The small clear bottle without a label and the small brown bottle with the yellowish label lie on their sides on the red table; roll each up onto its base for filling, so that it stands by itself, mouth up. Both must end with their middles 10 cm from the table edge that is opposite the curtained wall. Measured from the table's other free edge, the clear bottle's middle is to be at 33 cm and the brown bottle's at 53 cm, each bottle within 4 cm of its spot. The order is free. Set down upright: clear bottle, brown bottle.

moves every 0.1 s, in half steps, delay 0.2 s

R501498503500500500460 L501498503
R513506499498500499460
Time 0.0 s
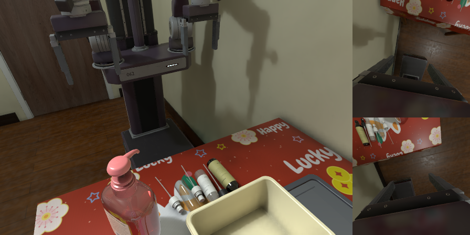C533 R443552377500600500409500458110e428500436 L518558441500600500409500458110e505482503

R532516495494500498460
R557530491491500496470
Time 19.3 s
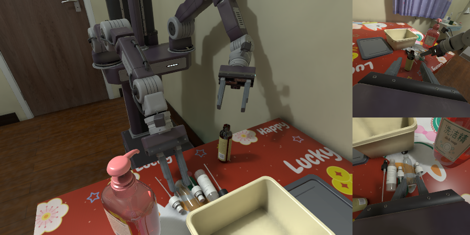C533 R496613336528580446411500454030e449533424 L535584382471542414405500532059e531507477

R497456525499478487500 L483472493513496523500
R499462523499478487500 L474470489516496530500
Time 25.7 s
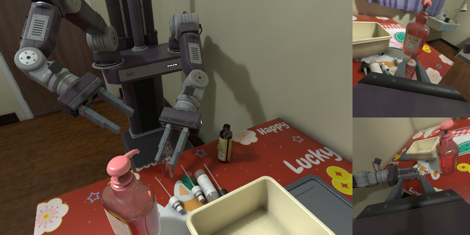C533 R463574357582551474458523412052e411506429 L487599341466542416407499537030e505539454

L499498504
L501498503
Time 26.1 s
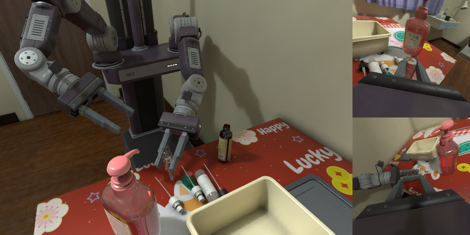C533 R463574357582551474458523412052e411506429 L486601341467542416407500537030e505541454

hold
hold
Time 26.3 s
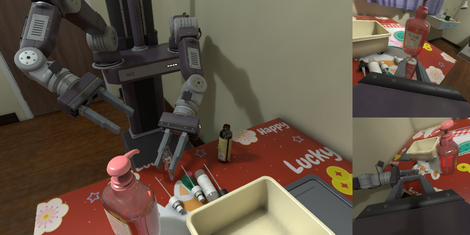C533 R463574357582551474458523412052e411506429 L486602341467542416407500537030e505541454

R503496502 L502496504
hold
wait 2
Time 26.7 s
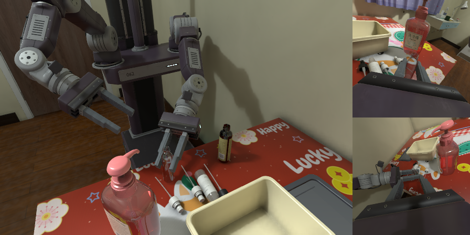C533 R464574357582551474458523412052e411506429 L486601341467542416407500537030e505541454

hold
L501502503
L501504503
L501506503
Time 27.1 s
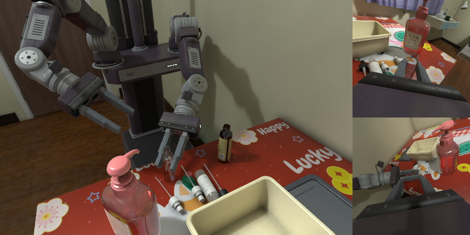C533 R464574357582551474458523412052e411506429 L486601341467542416407500537030e505541454

L501506503
L501506503
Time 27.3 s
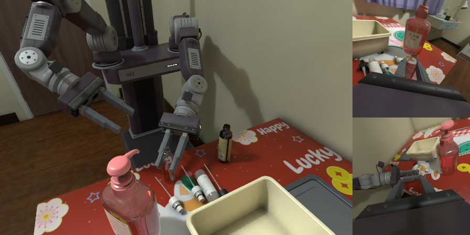C533 R464574357582551474458523412052e411506429 L486602341467542416407500537030e505541453

L501506503
L499510504
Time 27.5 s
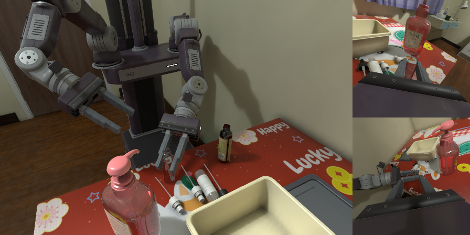C533 R464574357582551474458523412052e411506429 L486603341467542416407500537030e505542453

L501498503
hold
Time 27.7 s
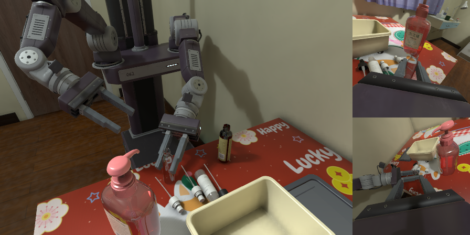C533 R464574357582551474458523412052e411506429 L486603341467542416407500537030e505542453

hold
hold
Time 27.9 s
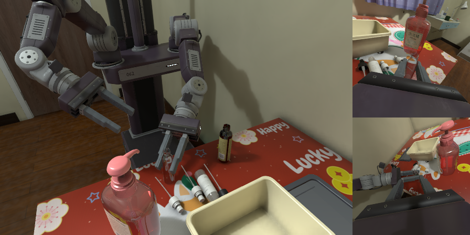C533 R464574357582551474458523412052e411506429 L486603341467542416407500537030e505542453

hold
hold
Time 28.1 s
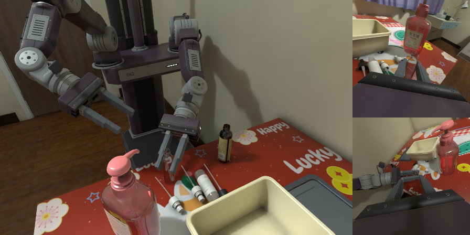C533 R464574356582551474458523412052e411506429 L486603341467542416407500537030e505542453

L499498504500500500525
hold
hold
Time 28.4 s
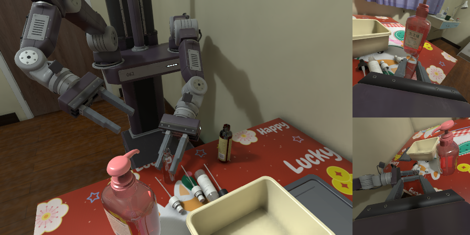C533 R464574357582551474458523412052e411506429 L486603341467542416407500537030e505542453

hold
L504496505
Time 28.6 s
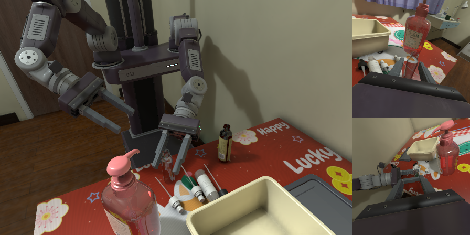C533 R464574357582551474458523412052e411506429 L486603341467542416407500537055e505542453

L505492513
L509482526
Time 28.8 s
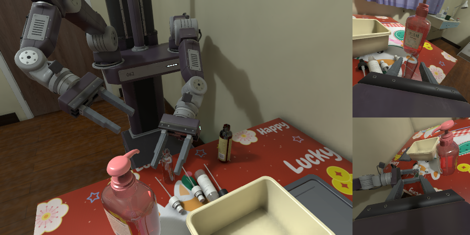C533 R464574357582551474458523412052e411506429 L486603341467542416407500537055e505542453

L517470543
L522456556
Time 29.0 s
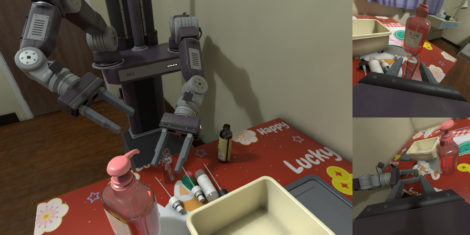C533 R464574356582551474458523412052e411506429 L487602342467542416407500537055e505540454

L524446560
L521440561500500500500
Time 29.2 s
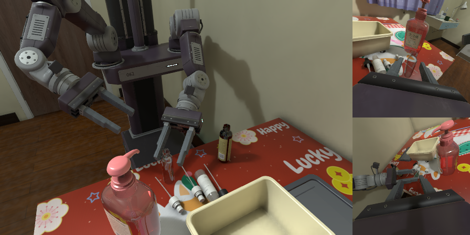C533 R464574357582551474458523412052e411506429 L489599347467542416407500536055e506534455

L521438558
L518440551
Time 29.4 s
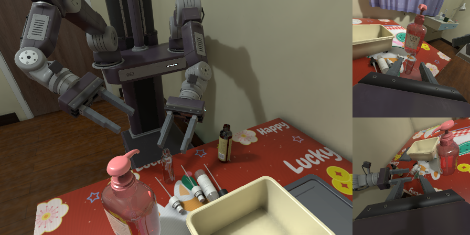C533 R464574357582551474458523412052e411506429 L491593353467542415407500536055e508525458

L514448539
L510464524
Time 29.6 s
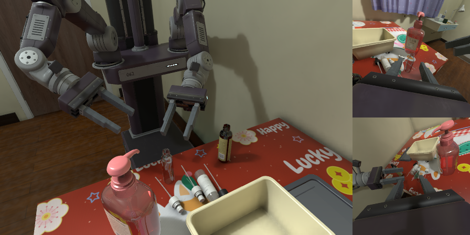C533 R464574357582551474458523412052e411506429 L493587359468542415407500536055e509516462

L504482512
hold
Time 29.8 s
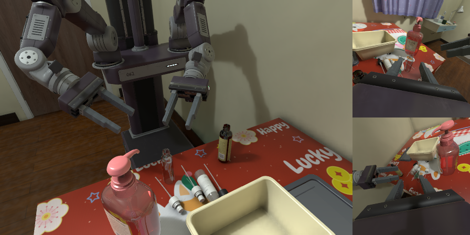C533 R464574357582551474458523412052e411506429 L495582362467542415407500536055e510510466

hold
hold
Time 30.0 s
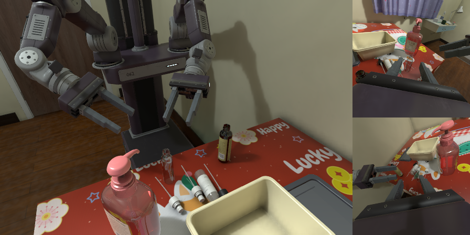C533 R464574357582551474458523412052e411506429 L495581363467542415407500536055e510509467

hold
hold
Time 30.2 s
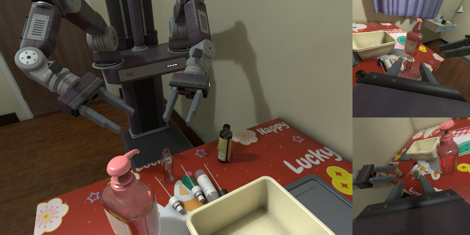C533 R464574357582551474458523412052e411506429 L495581363467542416407500536055e510509467

hold
hold
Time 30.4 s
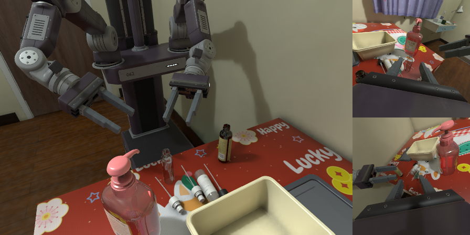C533 R464574357582551474458523412052e411506429 L495581363467542416407500536055e510509467

hold
hold
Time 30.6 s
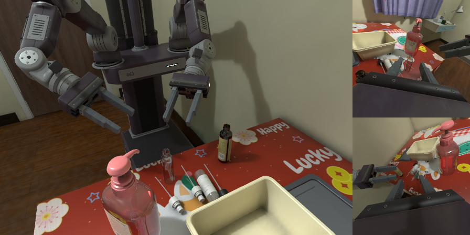C533 R464574357582551474458523412052e411506429 L495581363467542416407500536055e510509467

hold
hold
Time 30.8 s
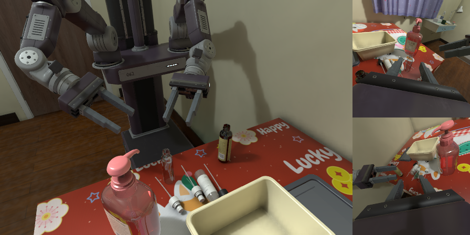C533 R464574357582551474458523412052e411506429 L495581363467542416407500536055e510509467

done
